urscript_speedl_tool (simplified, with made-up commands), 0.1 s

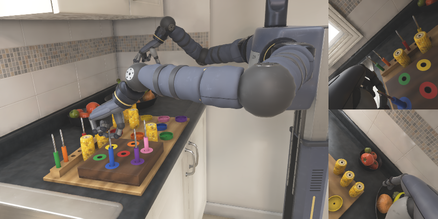R -89 191 1266, 0 100 0, -100 0 8, 96, tips 15 -12 123, 23 106 124, 6 106 125, -10 40 66, -21 39 60. L -180 303 691, -10 99 0, 94 10 -32, 0, tips 17 -37 106, 19 -53 108, 7 -45 64, -10 -42 58, -22 -41 53. Base. Camera 437, -2 31 95, 100 6 0

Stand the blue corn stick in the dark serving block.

right: speedl(in_tool([0.000, 0.000, 0.000, 0.00, 0.00, 0.00]), a=5)
right: rq_move(0)
right: set_thumb([0.000, 0.000, 0.000])
right: set_index([0.000, 0.000, 0.000])
right: set_middle([0.000, 0.000, 0.000])
right: set_ring([0.000, 0.000, 0.000])
right: set_little([0.000, 0.000, 0.000])
left: speedl(in_tool([-0.002, 0.001, 0.013, 0.00, 0.00, 0.00]), a=5)
left: rq_move(255)
left: set_thumb([-0.002, 0.022, 0.007])
left: set_index([-0.008, -0.030, 0.013])
left: set_middle([0.000, 0.000, 0.000])
left: set_ring([0.000, 0.000, 0.000])
left: set_little([0.000, 0.000, 0.000])
set_base([0.000, 0.000, 0.00])
